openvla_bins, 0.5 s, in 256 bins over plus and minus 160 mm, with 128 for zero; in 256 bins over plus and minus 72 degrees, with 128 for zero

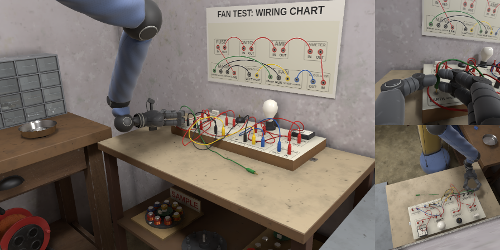R -29 -45 1422, 83 -14 54, 55 23 -80, 2, tips 0 -13 159, 15 11 161, -15 13 161. Base. Camera 496, -4 -95 -32

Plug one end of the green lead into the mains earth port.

131 131 131 128 128 128 0 128 128 128 128 128 128 128 128 128 128 128 128
